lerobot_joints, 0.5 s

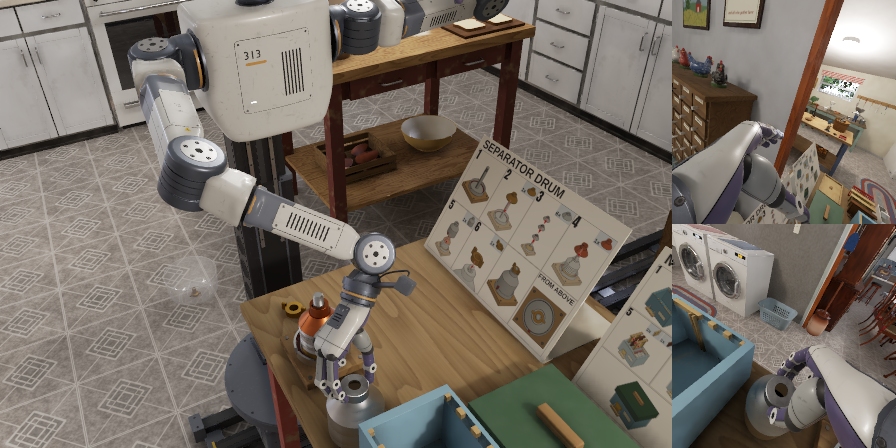R joints 81 9 -112 64 -126 86 -28, 679 -118 111, 33 4 -94, 18 -98 2, 44, tips 15 15 125, 24 74 126, 6 74 126, -10 40 66, -22 39 60. L joints 76 91 -15 144 73 -92 116, 390 330 613, 78 -35 -53, -53 -81 -24, 96, tips 15 12 123, 21 -106 124, 4 -106 125, -13 -107 122, -28 -104 102. Torso joints 821. Camera 1282 -402 913, -74 33 -58, 44 90 -5
{"right_j1.pos": 80.9, "right_j2.pos": 8.6, "right_j3.pos": -111.6, "right_j4.pos": 63.6, "right_j5.pos": -126.3, "right_j6.pos": 85.7, "right_j7.pos": -27.8, "right_grip.pos": 45, "right_thumb_x.pos": 14.8, "right_thumb_y.pos": 15.4, "right_thumb_z.pos": 124.7, "right_index_x.pos": 23.7, "right_index_y.pos": 73.7, "right_index_z.pos": 125.7, "right_middle_x.pos": 5.8, "right_middle_y.pos": 74.2, "right_middle_z.pos": 125.7, "right_ring_x.pos": -10.1, "right_ring_y.pos": 40.1, "right_ring_z.pos": 65.9, "right_little_x.pos": -21.6, "right_little_y.pos": 39.2, "right_little_z.pos": 59.5, "left_j1.pos": 76.0, "left_j2.pos": 90.8, "left_j3.pos": -15.0, "left_j4.pos": 143.7, "left_j5.pos": 73.1, "left_j6.pos": -91.9, "left_j7.pos": 116.3, "left_grip.pos": 100, "left_thumb_x.pos": 15.0, "left_thumb_y.pos": 12.0, "left_thumb_z.pos": 123.1, "left_index_x.pos": 21.1, "left_index_y.pos": -105.7, "left_index_z.pos": 124.2, "left_middle_x.pos": 4.0, "left_middle_y.pos": -106.2, "left_middle_z.pos": 125.3, "left_ring_x.pos": -12.6, "left_ring_y.pos": -106.9, "left_ring_z.pos": 121.5, "left_little_x.pos": -28.1, "left_little_y.pos": -104.4, "left_little_z.pos": 102.2, "t1.pos": 821.0}

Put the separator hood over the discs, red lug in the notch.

{"right_j1.pos": 80.9, "right_j2.pos": 8.6, "right_j3.pos": -111.6, "right_j4.pos": 63.6, "right_j5.pos": -126.3, "right_j6.pos": 85.7, "right_j7.pos": -27.8, "right_grip.pos": 28, "right_thumb_x.pos": 16.0, "right_thumb_y.pos": 30.7, "right_thumb_z.pos": 122.6, "right_index_x.pos": 22.8, "right_index_y.pos": 67.4, "right_index_z.pos": 124.4, "right_middle_x.pos": 5.9, "right_middle_y.pos": 68.1, "right_middle_z.pos": 123.8, "right_ring_x.pos": -10.0, "right_ring_y.pos": 40.1, "right_ring_z.pos": 61.1, "right_little_x.pos": -20.1, "right_little_y.pos": 39.2, "right_little_z.pos": 55.2, "left_j1.pos": 76.0, "left_j2.pos": 90.7, "left_j3.pos": -15.0, "left_j4.pos": 143.7, "left_j5.pos": 73.1, "left_j6.pos": -92.0, "left_j7.pos": 116.3, "left_grip.pos": 100, "left_thumb_x.pos": 15.0, "left_thumb_y.pos": 12.0, "left_thumb_z.pos": 123.1, "left_index_x.pos": 21.1, "left_index_y.pos": -105.6, "left_index_z.pos": 124.2, "left_middle_x.pos": 4.0, "left_middle_y.pos": -106.2, "left_middle_z.pos": 125.3, "left_ring_x.pos": -12.6, "left_ring_y.pos": -106.9, "left_ring_z.pos": 121.5, "left_little_x.pos": -28.2, "left_little_y.pos": -104.4, "left_little_z.pos": 102.2, "t1.pos": 821.0}
